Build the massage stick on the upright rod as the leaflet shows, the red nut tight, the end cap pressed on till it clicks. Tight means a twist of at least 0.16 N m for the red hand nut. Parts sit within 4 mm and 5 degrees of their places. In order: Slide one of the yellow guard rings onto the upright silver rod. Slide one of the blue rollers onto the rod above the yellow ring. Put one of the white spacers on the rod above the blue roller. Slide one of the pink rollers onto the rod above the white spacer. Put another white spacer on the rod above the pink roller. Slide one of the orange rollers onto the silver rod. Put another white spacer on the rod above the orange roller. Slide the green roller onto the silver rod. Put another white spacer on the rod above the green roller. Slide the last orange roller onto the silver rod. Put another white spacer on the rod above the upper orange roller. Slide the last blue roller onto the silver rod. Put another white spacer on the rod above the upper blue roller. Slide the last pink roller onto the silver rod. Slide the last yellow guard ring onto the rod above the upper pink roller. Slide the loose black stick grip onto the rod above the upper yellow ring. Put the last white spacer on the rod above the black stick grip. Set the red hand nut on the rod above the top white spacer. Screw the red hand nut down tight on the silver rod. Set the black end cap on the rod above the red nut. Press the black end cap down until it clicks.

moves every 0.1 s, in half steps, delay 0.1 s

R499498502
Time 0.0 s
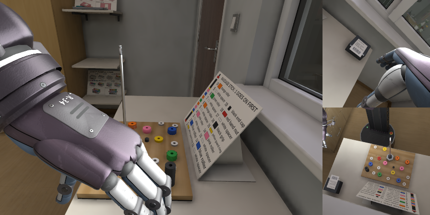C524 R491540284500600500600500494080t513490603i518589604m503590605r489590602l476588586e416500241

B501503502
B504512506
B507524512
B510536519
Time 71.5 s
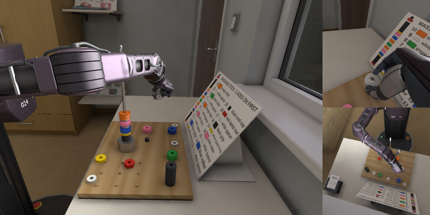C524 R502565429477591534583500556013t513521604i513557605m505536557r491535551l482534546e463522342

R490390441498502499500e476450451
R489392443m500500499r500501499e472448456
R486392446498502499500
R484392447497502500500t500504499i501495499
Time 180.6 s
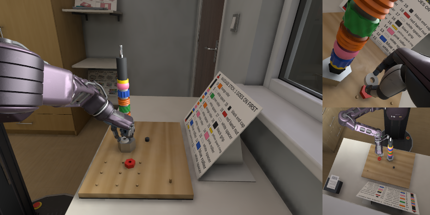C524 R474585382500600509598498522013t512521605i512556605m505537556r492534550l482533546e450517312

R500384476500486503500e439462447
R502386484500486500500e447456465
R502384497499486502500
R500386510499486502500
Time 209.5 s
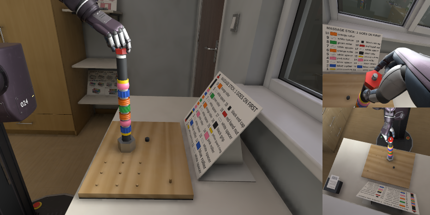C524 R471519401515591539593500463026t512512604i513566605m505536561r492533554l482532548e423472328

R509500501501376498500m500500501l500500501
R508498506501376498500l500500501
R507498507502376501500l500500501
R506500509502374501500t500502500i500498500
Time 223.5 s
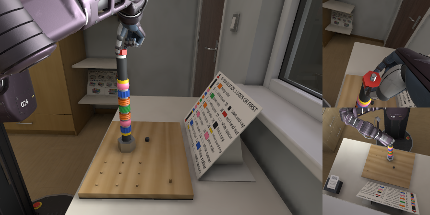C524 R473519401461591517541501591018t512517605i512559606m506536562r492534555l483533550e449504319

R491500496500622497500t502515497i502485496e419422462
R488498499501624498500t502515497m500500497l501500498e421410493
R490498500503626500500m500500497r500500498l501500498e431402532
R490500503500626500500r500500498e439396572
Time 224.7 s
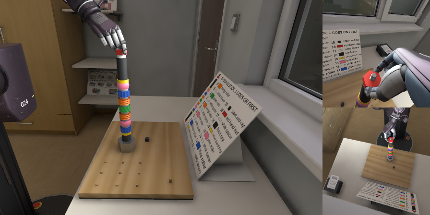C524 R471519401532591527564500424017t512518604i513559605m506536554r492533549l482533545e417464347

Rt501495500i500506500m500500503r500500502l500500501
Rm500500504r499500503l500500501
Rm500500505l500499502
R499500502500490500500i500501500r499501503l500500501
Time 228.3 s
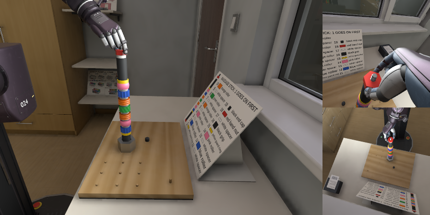C524 R472519401530591529569500428021t512516604i513562605m506536556r492534550l482534545e417464344

R504500501500424500500i500502500m500500505l500499503e542548395
R506502499500394500500t501500500r500500502l500500503e570586363
R508502496500378500500
R510500497500374500500m500500501r500500502
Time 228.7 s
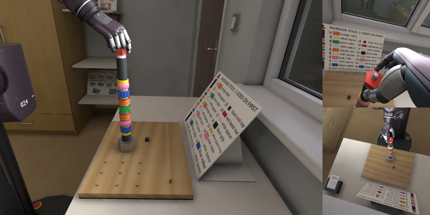C524 R471519401513591539594501467026t513512604i513566605m506536561r492534552l482533548e425473327

R508498503500376500500r500500502l500500501
R507498507502378501500
R507500507502378501500
R506500509503376500500t500505500i500495500
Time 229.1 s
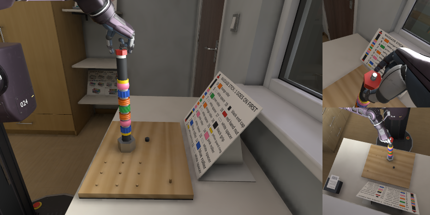C524 R472519401479591536588501547026t513512604i513566605m506536562r492533555l482533550e437493312

R503500510503392500500
R499500509503414500500t500505500i500495500
R497500505501450498500t500504500i500495500
R496500502500482500500t500504500i500495500e505498513
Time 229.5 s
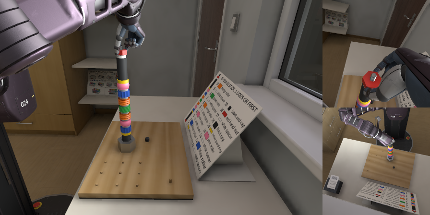C524 R473520401460590515535500594020t513516604i513562605m506536562r492533555l482533550e451505320

R497498500498518499500t500499500i500494500
R497498498498546499500t500504499i501495499
R496500495498578499500t501510498i501491497m500500498r500501498l500500498
R495500494500602500500t502517496i502487496m500500497r500500497l501500498
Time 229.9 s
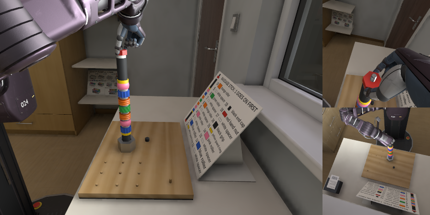C524 R473520401461591516540501592019t512516604i513558606m506536562r492533555l482533550e449504319

R491498496501616498500e424432459
R490498497501618498500i501486497m500500497r500500498l501500498e423414487
R490498500501618498500t502515497i501486496m500500497r500500498
R490498503500620500500r500500498l500500498
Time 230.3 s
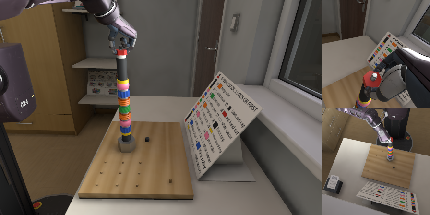C524 R472520401482591537590501543016t512518604i513558605m506536559r492534552l483533548e436492312

R490498503500622500500m500500497r500500498l500500498e447400590
R492498504500620500500e451408615
R492498504500604497500m500500497r500500498l500500498e458426615
R494498505498580499500t502512497i501489497m500500499e458442605
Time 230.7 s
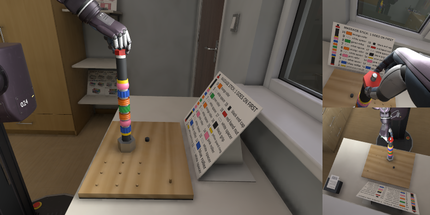C524 R472520401514591540594501465016t512518604i513558605m506536555r492534550l482533546e426473326

R498498503500544500500t501505499i501496499r500500499l501500500e467464565
R499498502500514500500t500499500i500501500m500500502r500500501l500500501
R499498502500498500500t501497500i500503500
Rt501495500i500504500m500500501
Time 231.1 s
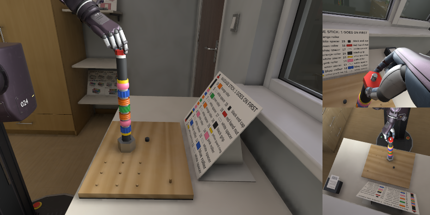C524 R472520401528591532576500435018t511518604i513560605m506536554r492533549l483533545e419466340

R499500502t502494500i500506500m500500503r500500502l500500501
Rt501497500m500500505l500500501
Ri500503500m500500505l500500501
R499500502500494500500m500500504r500500502l500500501
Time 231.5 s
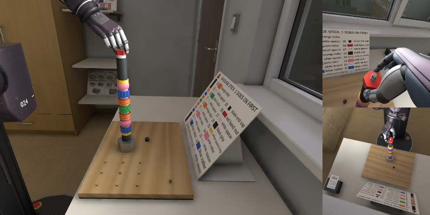C524 R472519401527591532577500436026t512512604i513565605m506536558r492533551l482533546e420466339

R500500503500478500500l500500501
R502500501500456500500l500500501
R503500500499428502500r499500503l500500503e540554406
R507500497500410500500
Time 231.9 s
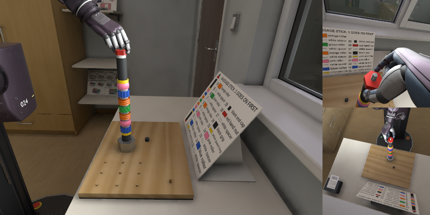C524 R472520401522591536585500447026t512512604i513566605m506536562r492533553l482533547e421468334

R508500499500400500500r500500502
R507500500500398500500
R505500503500398500500
R505500503501408498500t500505500i500495500
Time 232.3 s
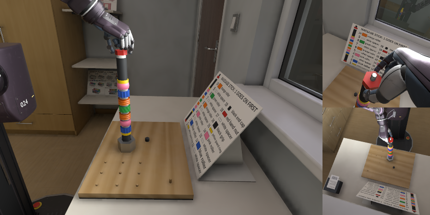C524 R472520401496591541600501508026t512512604i513566605m506536562r492533555l482533550e431484315

R505500503501430498500
R502498504501456498500i500495500
R498498503500480500500t500504500i500495500
Ri500495500
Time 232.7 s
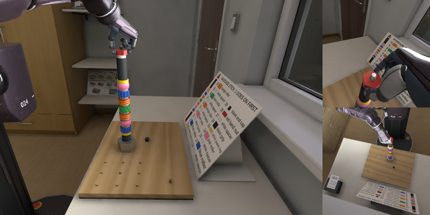C524 R473520401477591535584500554020t512516604i513562605m506536562r492533555l482533550e439495311

R496500502500502500500t500503500i500495500
R499500502500510500500
R497500500500522500500t501511498i501489497m500501499r500501498l501500499e483478500
R496500502500532500500t502519495i503482494m500500497r500500497l501500498
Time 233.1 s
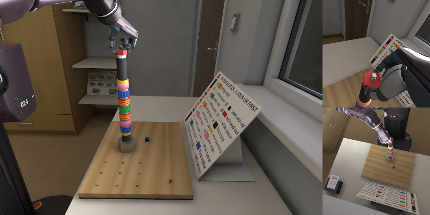C524 R472519401477591536584500555018t512517604i512559606m506536562r492533555l482533550e439496311

R494500501498536499500t503521494i503480493
R494500501498538499500t504522494i503480493m500500497r500500498l500500498
R497500500500538500500m500500497r500500498l500500498
R497500500500538500500r500500498
